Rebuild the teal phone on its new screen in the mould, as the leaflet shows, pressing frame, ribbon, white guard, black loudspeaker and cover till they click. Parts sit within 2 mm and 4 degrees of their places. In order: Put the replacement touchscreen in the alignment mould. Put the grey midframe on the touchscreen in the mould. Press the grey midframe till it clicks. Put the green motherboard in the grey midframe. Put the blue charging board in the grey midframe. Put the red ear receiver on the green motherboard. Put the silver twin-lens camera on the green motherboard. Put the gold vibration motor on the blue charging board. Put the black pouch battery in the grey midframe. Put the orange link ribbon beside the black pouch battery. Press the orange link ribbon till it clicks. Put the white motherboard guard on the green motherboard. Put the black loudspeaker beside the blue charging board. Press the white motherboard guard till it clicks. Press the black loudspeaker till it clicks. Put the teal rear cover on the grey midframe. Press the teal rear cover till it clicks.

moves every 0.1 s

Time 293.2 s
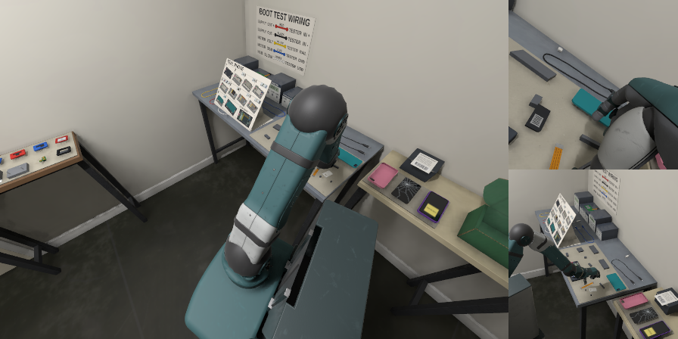C550 R592654400506596529576477561049t516501624i515588624m506544574e533541322 E441550

R544500522499515518500t500510490i501489482
R543501519499514516500t500512483i501490485
R534501514499511512500t500511486i501490492
R523500509499508508500t500511491i501490498
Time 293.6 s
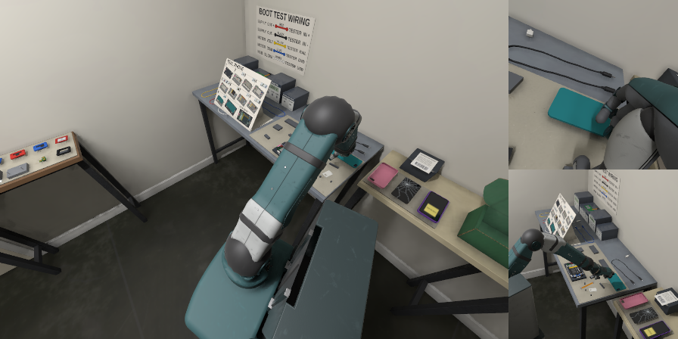C550 R607654408490596527589497546028t516516608i516574608m506544574e541549327 E441550

R512499504t501511497i501495500
Rt502510499i501495500
Rt500501499i500498499
Rt500503498i501492497m500500498
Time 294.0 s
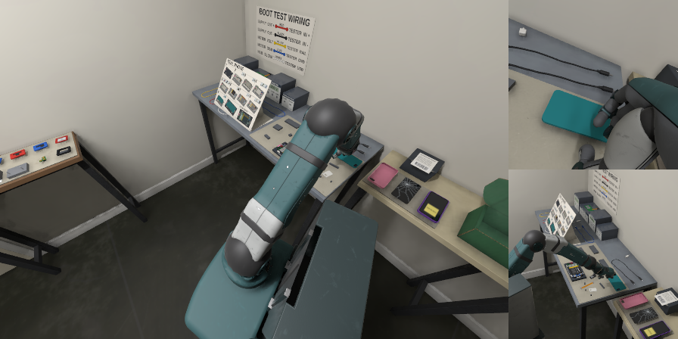C550 R609654409489596527590498544016t517525606i517568607m506544574e543551328 E441550

Rt500499500i500498500m501500500
Rt501502501i500499501m500500501
Rt500500501i500500501m500500501 B505500497
Rt500508497i501492497m500500498 B512500493
